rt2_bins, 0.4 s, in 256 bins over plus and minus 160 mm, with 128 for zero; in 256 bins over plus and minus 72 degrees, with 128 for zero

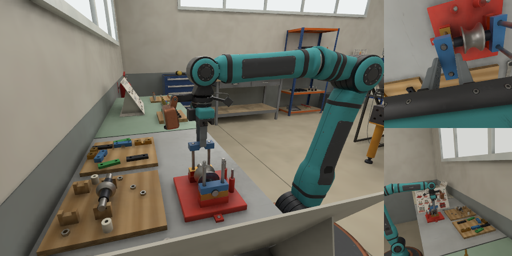R 489 -25 1018, 1 0 -100, 0 100 0, 28. Base. Camera 667 551 1282, -23 -91 -34, -97 25 -1

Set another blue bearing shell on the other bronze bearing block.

0 128 128 82 128 128 128 255 128 128 128
